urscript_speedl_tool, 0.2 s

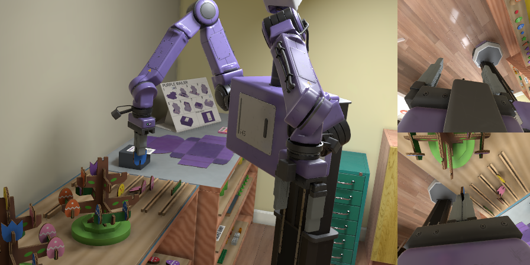R -166 516 1553, -2 100 3, -60 -4 80, 6. L 219 411 897, 0 100 0, -44 0 90, 94. Base. Camera 1560, 2 27 96, 100 -6 0

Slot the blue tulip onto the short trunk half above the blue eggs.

speedl(in_tool([0.208, -0.158, -0.055, -0.04, -0.01, 0.29]), a=5) # right
rq_move(254) # right
speedl(in_tool([0.000, 0.000, 0.000, 0.00, 0.00, 0.00]), a=5) # left
rq_move(0) # left
set_base([0.000, 0.000, 0.00])
